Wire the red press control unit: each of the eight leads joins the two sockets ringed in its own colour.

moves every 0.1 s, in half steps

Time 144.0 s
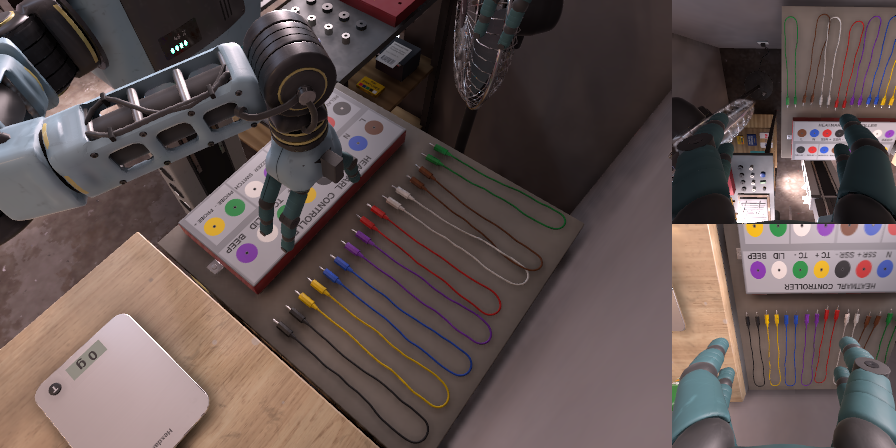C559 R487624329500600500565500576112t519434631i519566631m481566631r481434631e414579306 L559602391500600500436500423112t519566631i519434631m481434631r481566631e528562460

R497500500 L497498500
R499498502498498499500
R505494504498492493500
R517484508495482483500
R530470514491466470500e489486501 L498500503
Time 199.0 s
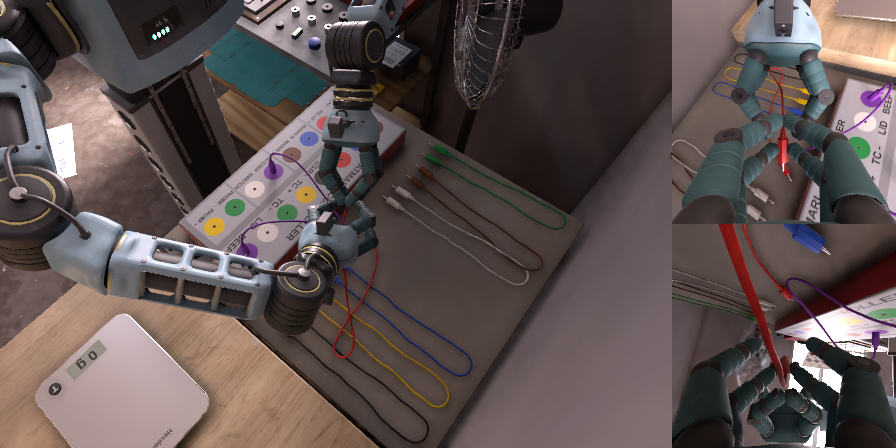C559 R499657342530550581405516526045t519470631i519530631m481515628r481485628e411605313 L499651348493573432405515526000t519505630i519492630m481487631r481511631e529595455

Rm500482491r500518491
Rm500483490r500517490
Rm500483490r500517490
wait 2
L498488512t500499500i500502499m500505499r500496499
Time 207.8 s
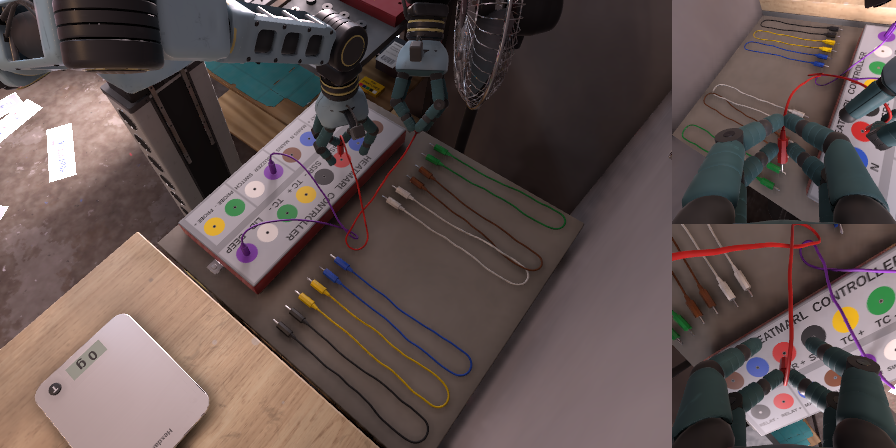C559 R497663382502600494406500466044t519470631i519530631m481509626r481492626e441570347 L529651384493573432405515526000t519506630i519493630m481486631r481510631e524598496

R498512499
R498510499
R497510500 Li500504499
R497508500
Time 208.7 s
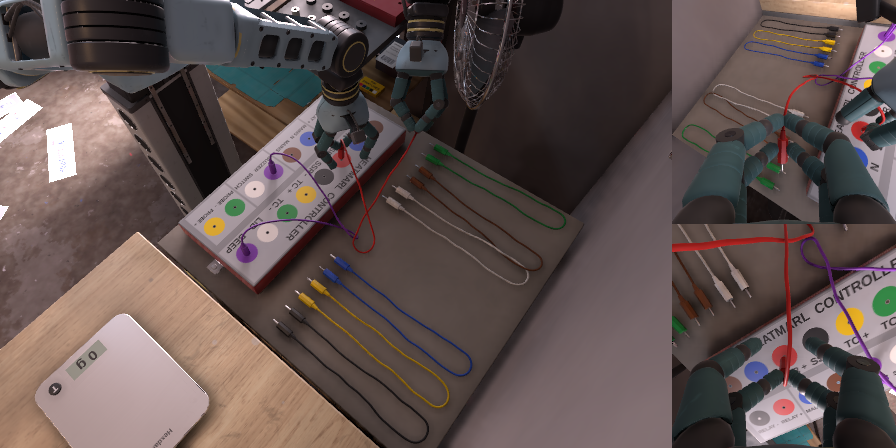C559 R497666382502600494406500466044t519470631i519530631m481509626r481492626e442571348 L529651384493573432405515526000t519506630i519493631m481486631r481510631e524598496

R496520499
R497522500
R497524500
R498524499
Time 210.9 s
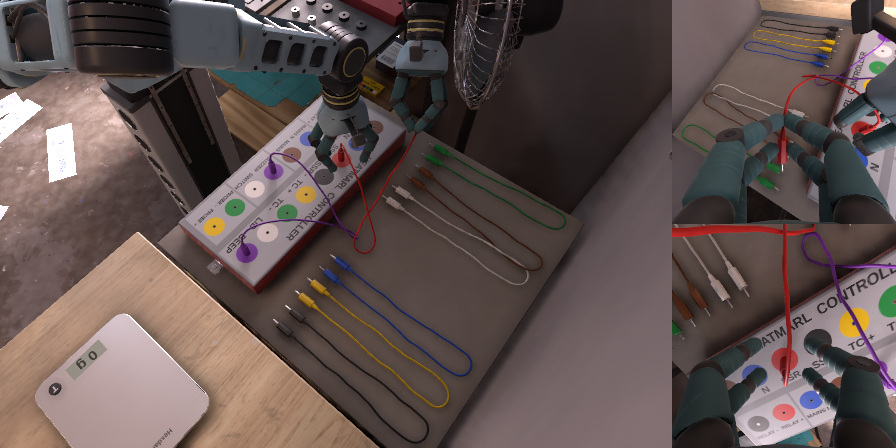C559 R497668382502600494406500466044t519470631i519530631m481531629r481469630e443573348 L529651384493573432405515526000t519506630i519493631m481486631r481510631e524598496

Rm500518501r500481501
Rm500513501r500486501
Rm500509501r500491501
hold
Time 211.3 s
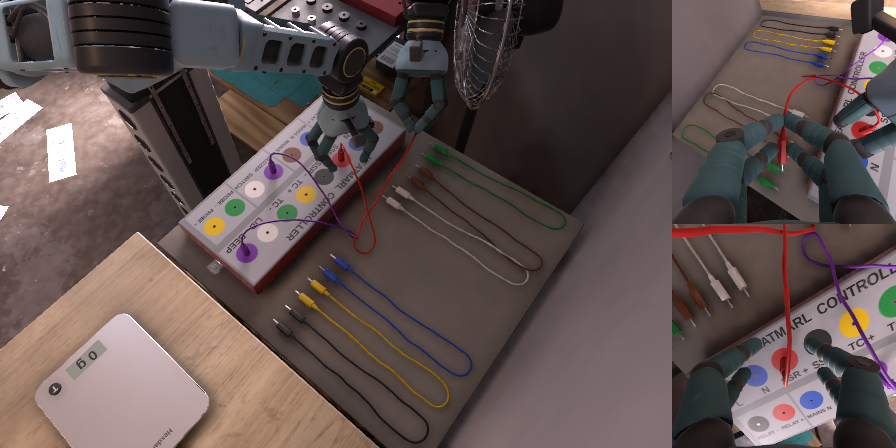C559 R497668382502600494406500467044t519470631i519530631m481547631r481453631e443573348 L529651384493573432405515526000t519506630i519493631m481486631r481510631e524598496

hold
Rr500499500
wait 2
R496470499t500482500i500518500
R496436499t500480500i500521500m500502500r500498500
R498394499
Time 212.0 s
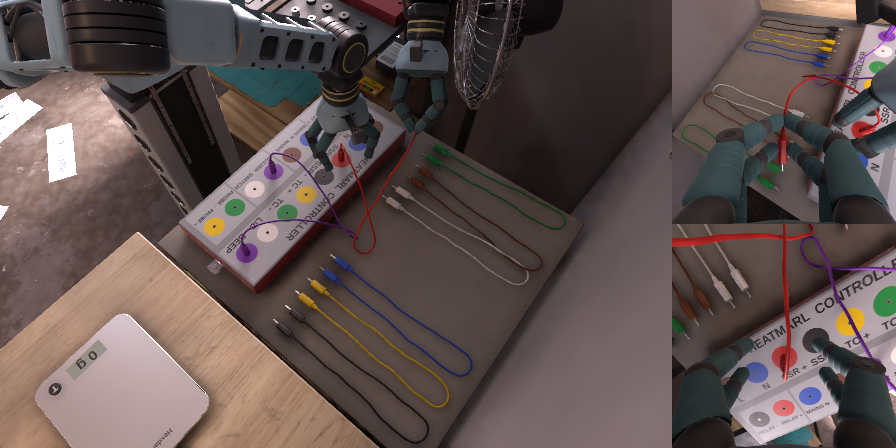C559 R497664381502600494406500467069t519456632i519542632m481548631r481452631e441571347 L529651384493573432405515526000t519506630i519493631m481486631r481510631e524598496

R497370495503500500500m500502500
R495370468517506498500
R491392434535514498500i500501500r500499500 L494498495
R490434394557524497500 L476498473
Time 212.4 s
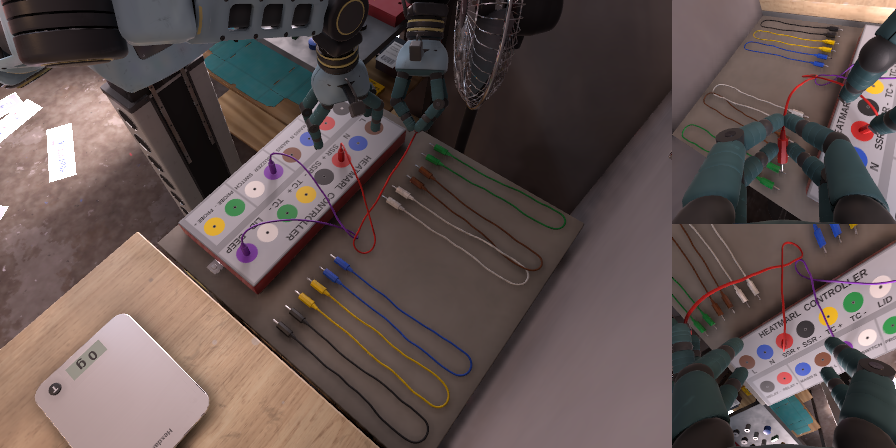C559 R497644378503600501405503469084t519450631i519550631m481550631r481450631e433564340 L529651384493573432405515526000t519506630i519493631m481486631r481510631e524598496

R485476368571528495500e401564367 L451500443
R484508354579532494500 L423500413
R482522353580534493500 L404500393e533490385
R483528358580534493500 L394498382e528488366
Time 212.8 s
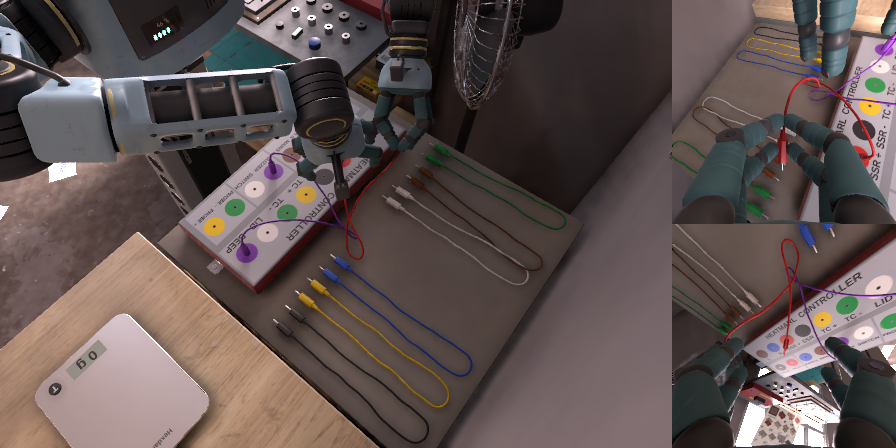C559 R496642356509591541402515490085t519450631i519551631m481550631r481450631e417576319 L519652372493573432405515526000t519506630i519493631m481486631r481510631e528597484

R485530365580534493500 L392496383
R488536375580534493500 L401498393
R492540391576534492500 L416496410
R504544444556526494500 L444498442
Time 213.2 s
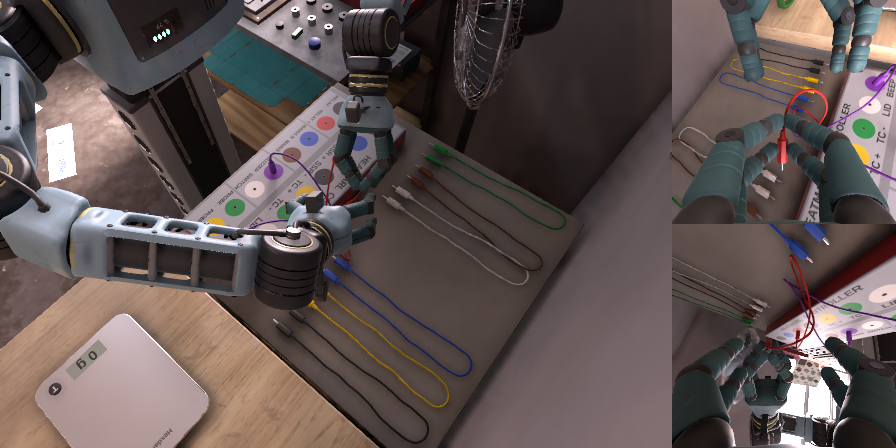C559 R494647335524562574403517517085t519450631i519551631m481550631r481450631e408596311 L503652353493573432405515526000t519506630i519493631m481486631r481510631e530596462

R513544500534516496500
R514532527
hold
R503504512
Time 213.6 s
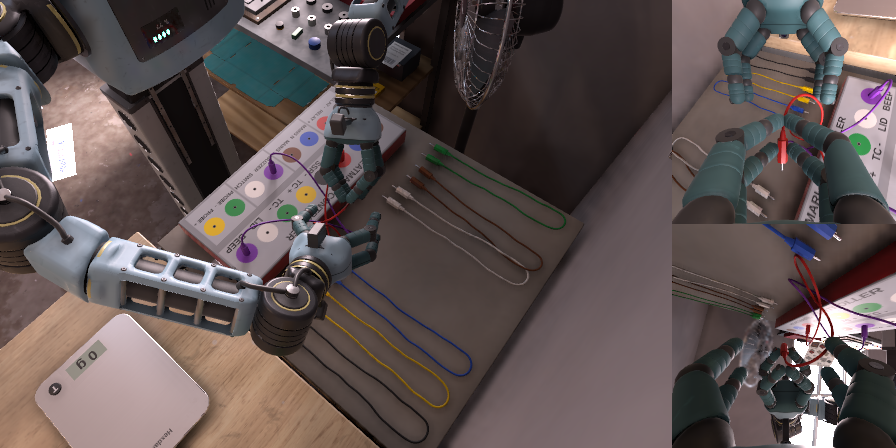C559 R496652335530550581405515526085t519450631i519551631m481550631r481450631e409603312 L500651349493573432405515526000t519506630i519493631m481486631r481510631e530597457

R499500504500500500500
hold
hold
hold
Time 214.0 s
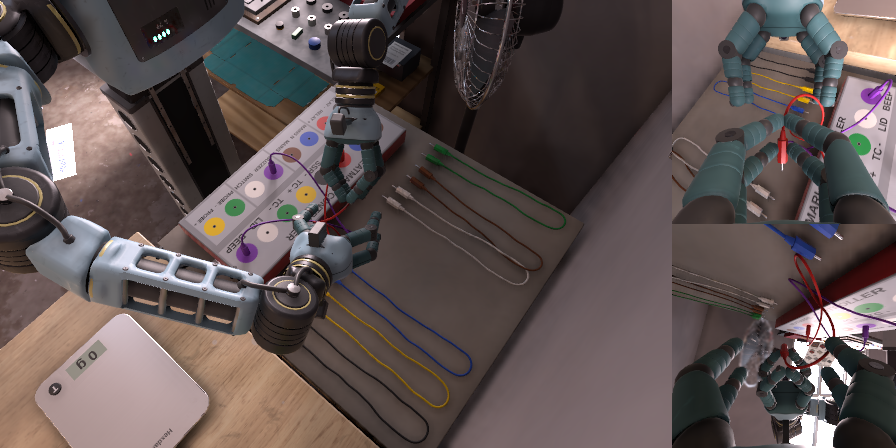C559 R497653335530550581405515526085t519450631i519551631m481550631r481450631e409604312 L500651349493573432405515526000t519506630i519493631m481486631r481510631e530597458

L500498503
R499498504 L502498504
R499498504
hold
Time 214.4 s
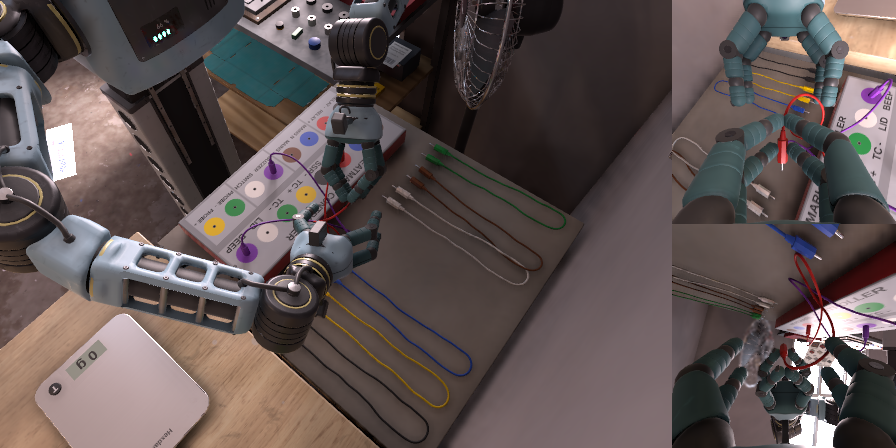C559 R497653336530550581405515526085t519450631i519551631m481550631r481450631e409604312 L500651349493573432405515526000t519506630i519493631m481486631r481510631e530597458

R499498504
hold
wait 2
R507512523t500511500i500489500m500489500r500511500 Li500503499
R516524544t500509501i500486501m500485501r500514501
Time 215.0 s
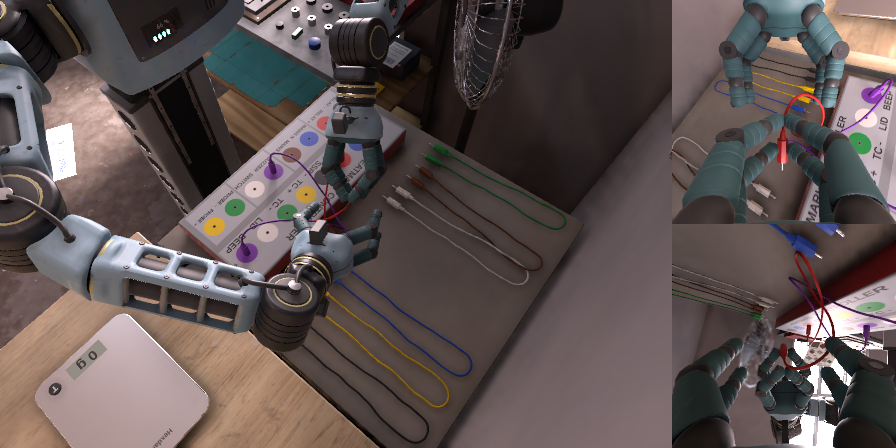C559 R497653336530550581405515526084t519450631i519550631m481550631r481450631e409604312 L500651350493573432405515526000t519506630i519493631m481486631r481510631e530597458

R519530553t500503500i500497500m500496500r500503500
R516524544t500504500i500496500m500496500r500503500 Li500503498
R509514527t500510499i500486498m500485498r500514498
Rt500525495i500462490m500462490r500537490
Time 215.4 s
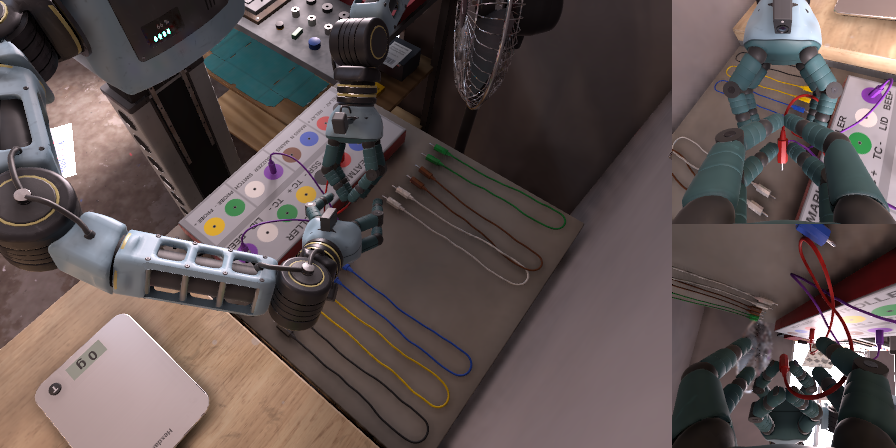C559 R500657344530550581405515526061t519461631i519538632m481537631r481461632e412606313 L500651350493573432405515526000t519506630i519493630m481486631r481510631e530597458

Rt500506499i500492499m500491499r500508499
R498498503t500492501i500512501m500513502r500488501
Rt500486502m500522504r500480503
hold
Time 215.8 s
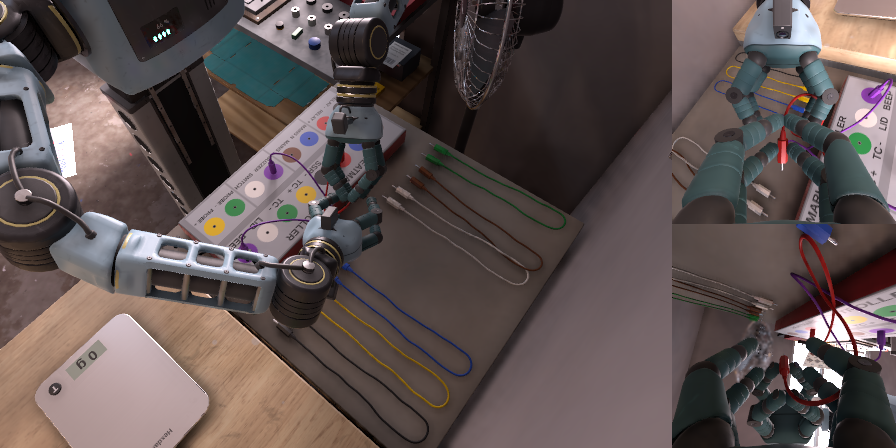C559 R500658344530550581405515526048t519466631i519530631m481529631r481470631e412606313 L500651349493573432405515526000t519506630i519493630m481486631r481510631e530597458

hold
Rt500506500i500493500m500493500r500507500
Rt500509500m500486501r500513501
Rm500480497r500520497
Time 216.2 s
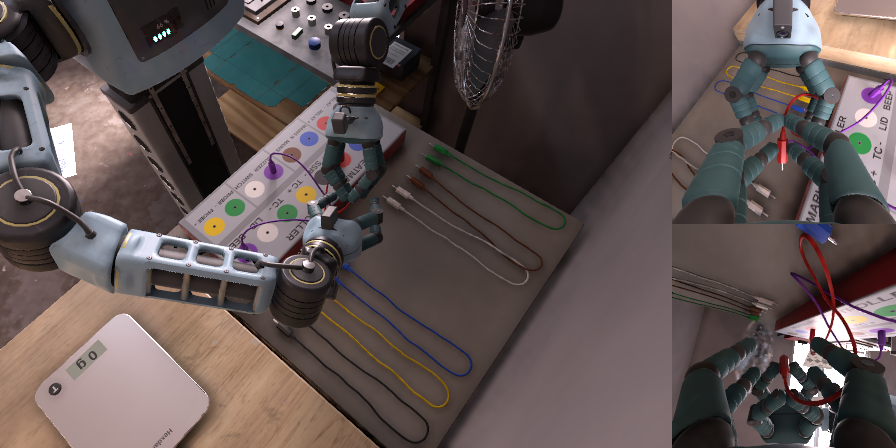C559 R500657344530550581405515526051t519466631i519534631m481532632r481468631e412606313 L500651350493573432405515526000t519506630i519493630m481486631r481510631e530597458

Rm500480496r500520496
Rm500480494r500520494 Li500504499
Rm500481493r500519493
Rm500482491r500518491
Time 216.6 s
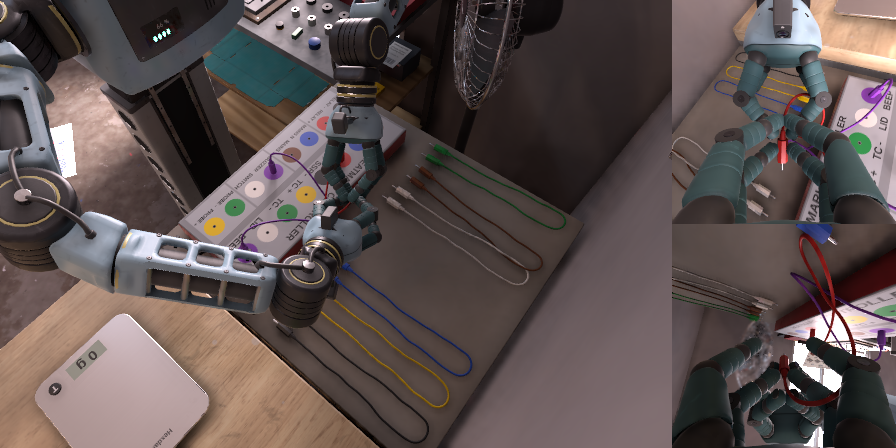C559 R500657344530550581405515526044t519470631i519530631m481509627r481491626e412606313 L500651350493573432405515526000t519506630i519493630m481486631r481510631e530597458

Rm500483490r500517490
Rm500483490r500517490
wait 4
R498498499
hold
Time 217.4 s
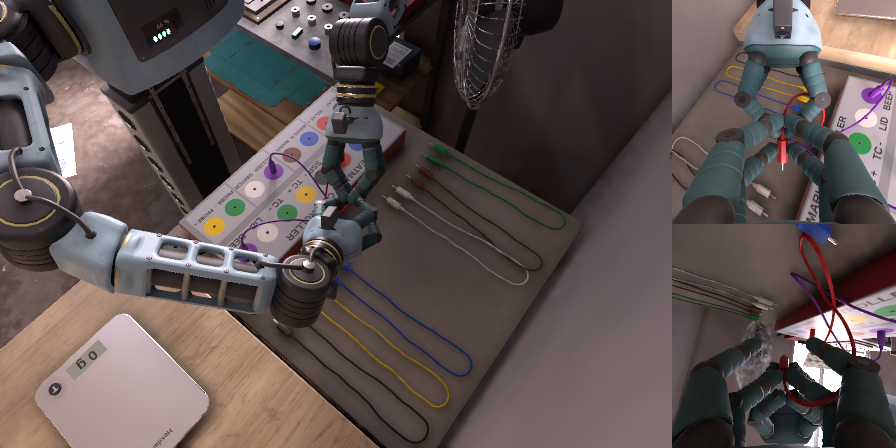C559 R500657344530550581405515526044t519470631i519530631m481508626r481492626e412606313 L500651349493573432405515526000t519506630i519493631m481486631r481510631e530597458

hold
hold
L499488514
L503474528t500502500i500499499m500504498r500497498
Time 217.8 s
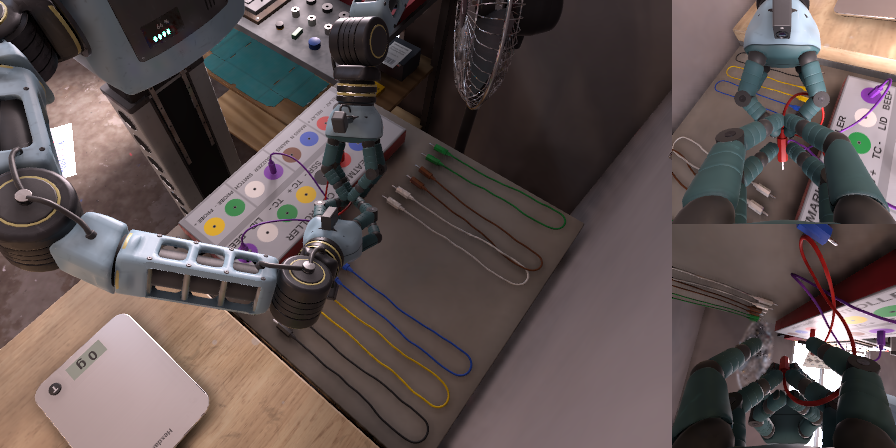C559 R500658344530550581405515526044t519470631i519530631m481508626r481492626e412606313 L500651350493573432405515526000t519506630i519493631m481488631r481508631e530596458

L511462544503494502500t500509500i500492500m500500499r500503499
R497496507497498500500 L525460556507486503500t500512501i500488501m500494501r500509501
R492488532486492502500e504470498 L553482555518464509500t500510501m500493501r500509501e502476540
R489474565469486503500 L584510552529444515500
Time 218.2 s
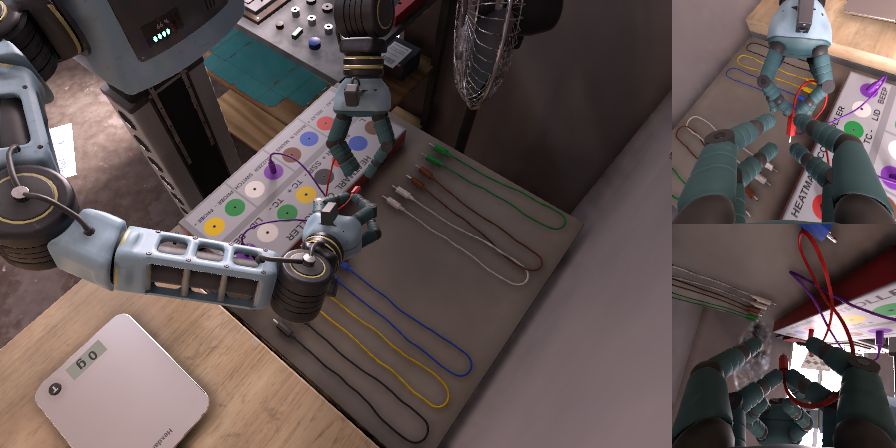C559 R500657345529552580404515525044t519470631i519530631m481508626r481492626e412605313 L504646358497575434403513519017t519517631i519484631m481485631r481514631e530593466

R483458604449476506500 L605536545535428520500t500501500i500498500
R479446632435470507500 L617548543539422521500
R477440651427466508500 L620556542539420521500
R473438658424464508500 L619562544539420521500t500499500
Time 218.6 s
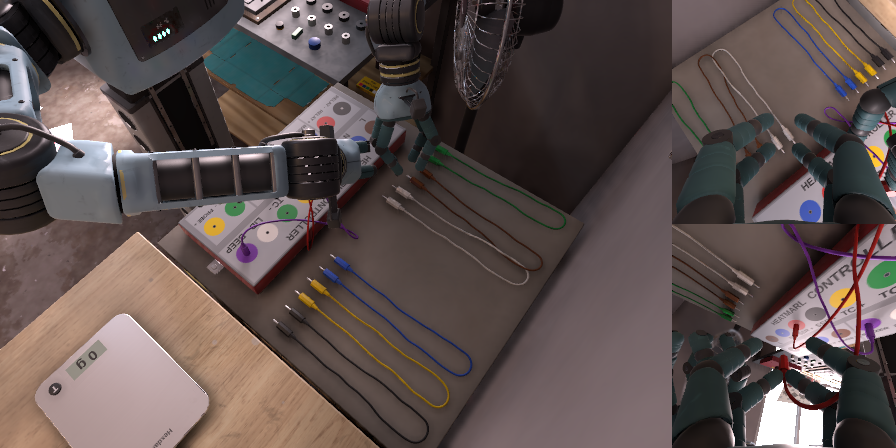C559 R496649367514580559401516501044t519470631i519530631m481508626r481492626e416587316 L526654366512589456404499473021t519518631i519482631m481483631r481517631e530593466

R472440660423464510500e586350613 L616568544539420521500i500501500
R472446660423466510500e590362647 L608576541536426519500t500499500
R473460655426466510500e589386671 L588586534530440514500
R475480646431468509500 L562592524522456510500
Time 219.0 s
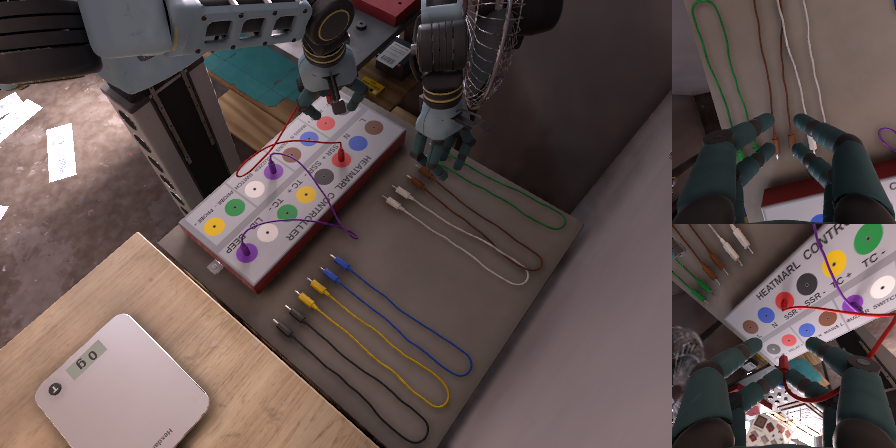C559 R492641393501598520403506476044t519470631i519530631m481508626r481492626e430563337 L543667373514597480422498438019t519517631i519483631m481483631r481517631e530596460

R479520616447476506500 L534586515
R483558579463484504500 L513572506507488501500
R488590541 L502548501
R493600515494496501500e540546527
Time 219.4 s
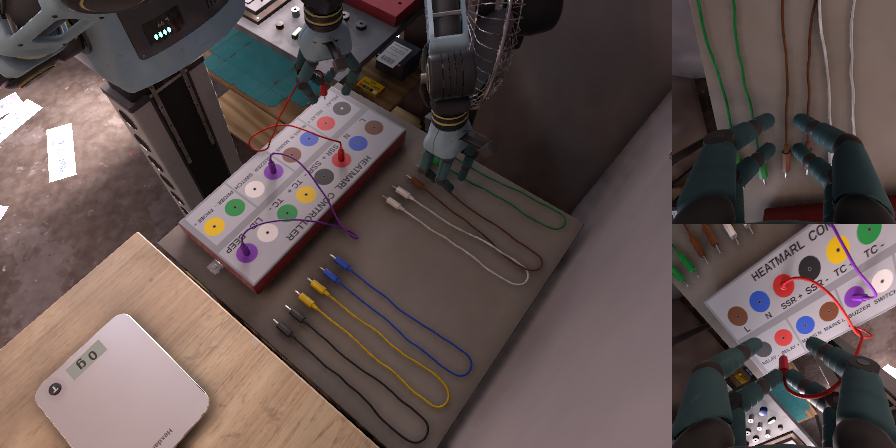C559 R490650405497600499406497467044t519470631i519530631m481508626r481492626e440560359 L546679375514598485427500432019t519517631i519483631m481483631r481517631e529601455

R495594503e534556502
R497576500e529556490 L497500498498500499500
R496546502e518542487
R496522502 L497498500
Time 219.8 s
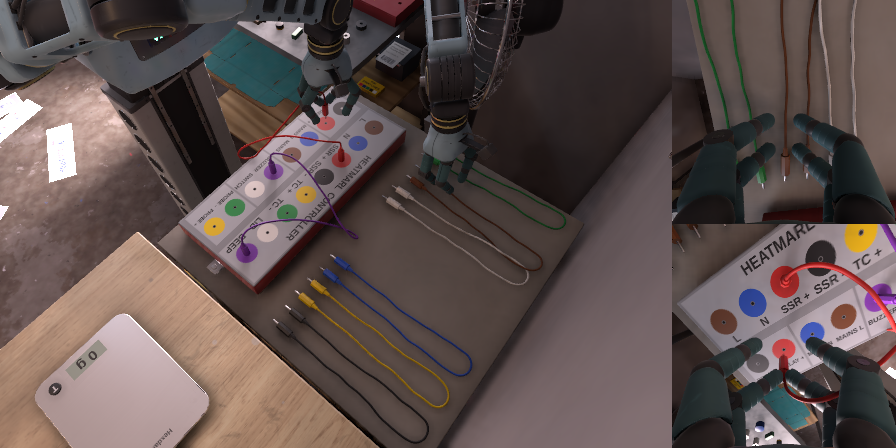C559 R490662405497600499406497466044t519470631i519530631m481508626r481492626e445568359 L546679374514598485427500432019t519517631i519483631m481483631r481517631e529601455

hold
hold
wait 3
R497500498 L494498498
hold
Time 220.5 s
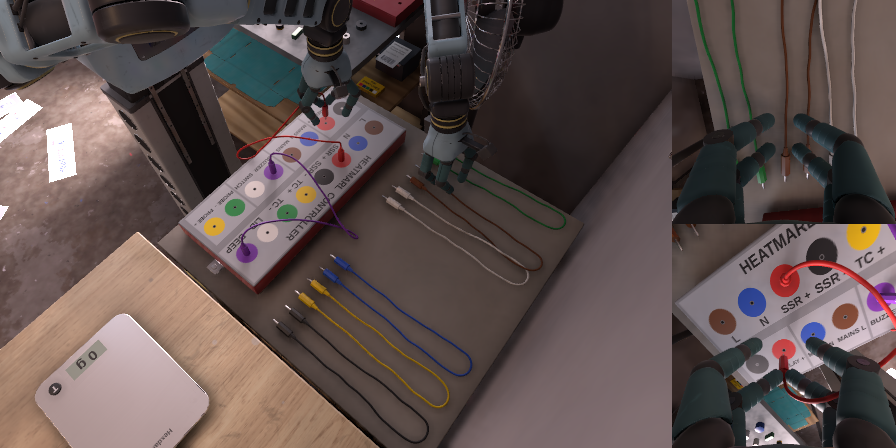C559 R490663406497600499406497467044t519470631i519530631m481508626r481492626e445569358 L546679374514598485427500432019t519517631i519483631m481483631r481517631e529601455

L495498496
hold
hold
hold
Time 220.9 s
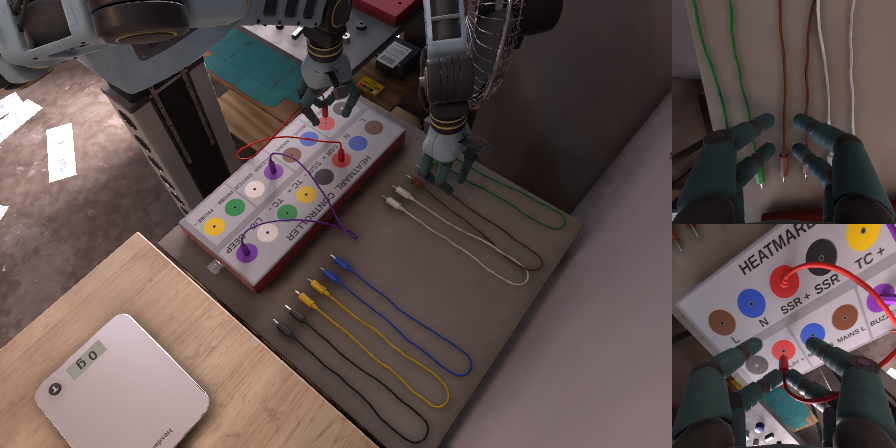C559 R490663405497600499406497467044t519470631i519530631m481508626r481492626e445569358 L546679374514598485427500432019t519517631i519483631m481483631r481517631e529601455

R497504500498500499500 L497510500
R496510499e503512493 L496520502
R496512499e505518491 L488522511
R496512499e506522487 L479514519500498500500e501498511
